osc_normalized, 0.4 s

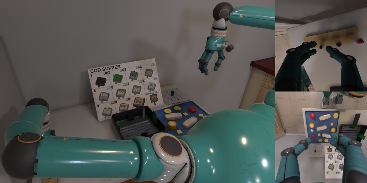R 321 -188 359, 0 0 -100, 0 100 0, 50, tips 0 -34 146, 12 33 147, -12 33 147. L 414 531 78, -9 8 -99, 93 -35 -12, 24, tips 0 21 145, 12 -20 147, -12 -20 146. Base. Camera -214 461 712, 75 -40 -52, -47 -88 0

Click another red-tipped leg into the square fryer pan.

[0.000, 0.000, 0.000, 0.000, 0.000, 0.000, 0.21, 0.000, 0.000, 0.000, 0.000, 0.000, 0.000, 0.000, 0.000, 0.000, 0.000, 0.000, 0.000, 0.000, 0.000, 0.000, 0.85, 0.000, -0.054, 0.000, 0.000, 0.057, 0.000, 0.000, 0.047, 0.001, 0.000, 0.000, 0.000]
